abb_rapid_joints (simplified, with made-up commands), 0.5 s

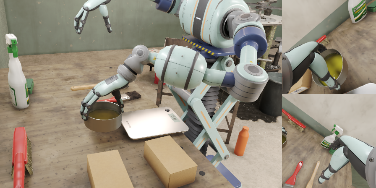R joints 107 14 -86 87 -110 88 -108, 599 23 282, 0 0 -100, 100 0 0, 96, tips 15 -12 123, 21 106 124, 4 106 125, -13 107 122. L joints 65 53 -63 99 48 -68 44, 641 287 83, 6 1 -100, -100 2 -6, 96, tips 17 14 121, 21 -112 119, 4 -112 123, -14 -110 120. Torso joints 411. Camera 858 1012 532, -39 -81 -45, -91 40 7
T_ROB_R: MoveAbsJ [107.4,14.1,-85.8,86.8,-109.6,88.1,-107.7], v10, fine, tool0;
T_ROB_R: g_MoveTo 96.0;
T_ROB_R: Set_thumb [14.9,-12.0,123.1];
T_ROB_R: Set_index [21.1,105.6,124.2];
T_ROB_R: Set_middle [3.9,106.3,125.3];
T_ROB_R: Set_ring [-12.6,106.7,121.6];
T_ROB_L: MoveAbsJ [65.5,52.7,-63.2,98.7,48.4,-68.0,43.7], v10, fine, tool0;
T_ROB_L: g_MoveTo 96.0;
T_ROB_L: Set_thumb [17.0,14.1,121.4];
T_ROB_L: Set_index [21.3,-112.1,119.1];
T_ROB_L: Set_middle [3.5,-111.9,123.4];
T_ROB_L: Set_ring [-13.6,-110.3,120.0];
Set_torso [411.2];

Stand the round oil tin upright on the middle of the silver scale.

T_ROB_L: MoveAbsJ [58.8,70.0,-62.3,123.8,51.8,-64.2,46.5], v300, fine, tool0;
T_ROB_L: Set_thumb [10.0,-6.9,124.4];
T_ROB_L: Set_index [20.3,-100.1,123.1];
T_ROB_L: Set_middle [4.5,-94.9,126.4];
T_ROB_L: Set_ring [-10.6,-100.2,123.0];
